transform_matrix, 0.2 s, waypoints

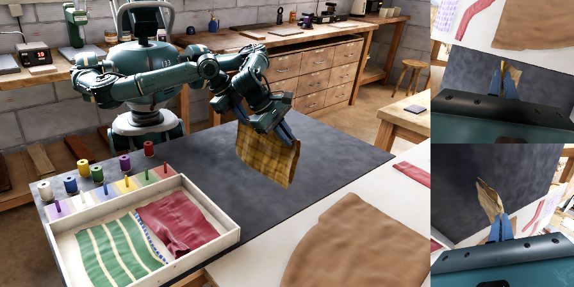R 478 220 216, 15 54 -83, -31 82 48, 2. L 638 279 217, 26 56 -78, 31 -82 -48, 8. Base. Camera 1285 -212 651, -80 33 -50, 37 93 2
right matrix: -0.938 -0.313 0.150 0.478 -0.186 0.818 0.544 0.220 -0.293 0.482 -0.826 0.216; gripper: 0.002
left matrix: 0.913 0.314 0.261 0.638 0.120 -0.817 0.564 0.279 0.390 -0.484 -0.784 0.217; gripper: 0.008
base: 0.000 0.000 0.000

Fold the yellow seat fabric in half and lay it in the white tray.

right matrix: -0.938 -0.312 0.150 0.479 -0.185 0.818 0.544 0.219 -0.292 0.483 -0.825 0.215; gripper: 0.000
left matrix: 0.913 0.314 0.261 0.638 0.119 -0.817 0.565 0.279 0.390 -0.484 -0.783 0.217; gripper: 0.004
base: 0.008 -0.030 -0.022
